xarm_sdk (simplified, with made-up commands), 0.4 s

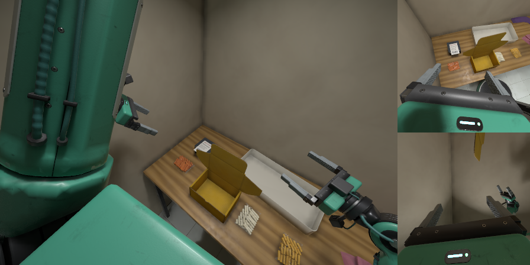R 511 -73 453, 46 89 -5, -87 44 -22, 110. L 409 432 488, 59 -30 -75, -54 -84 -9, 110. Base. Camera 124 44 842, 63 38 -68, 52 -85 0
right.set_servo_cartesian([511.2, -73.4, 453.3, -102.6, 76.7, -39.4])
right.set_gripper_position(850)
left.set_servo_cartesian([408.6, 431.6, 487.7, -173.2, -41.0, -37.3])
left.set_gripper_position(850)
base.move(0.0, 0.0, 0.0)

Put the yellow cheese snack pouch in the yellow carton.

right.set_servo_cartesian([499.8, -71.1, 440.4, 58.9, 79.5, 132.5])
left.set_servo_cartesian([462.0, 460.6, 416.5, -163.8, -36.1, -20.6])
